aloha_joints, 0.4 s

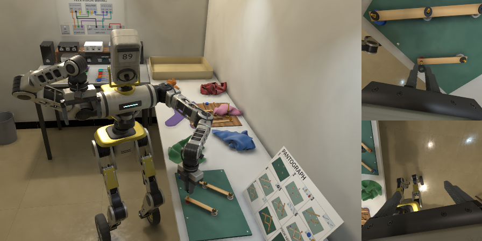R joints 157 50 -115 95 -47 115 -135, 332 -269 421, 0 0 -100, 0 -100 0, 110. L joints 81 17 -78 65 -102 95 -30, 550 96 85, 0 0 -100, 97 24 0, 19. Torso joints 339. Base. Camera 1347 -437 999, -74 44 -51, 48 87 5
[1.416, 0.296, -1.355, 1.133, -1.780, 1.661, -0.515, 0.17, 2.734, 0.873, -2.015, 1.650, -0.813, 2.001, -2.362, 1.00, 0.339, 0.000, 0.000, 0.000]

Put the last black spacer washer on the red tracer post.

[1.401, 0.299, -1.362, 1.135, -1.787, 1.645, -0.515, 0.12, 2.734, 0.873, -2.015, 1.650, -0.813, 2.001, -2.362, 1.00, 0.339, 0.000, 0.000, 0.000]
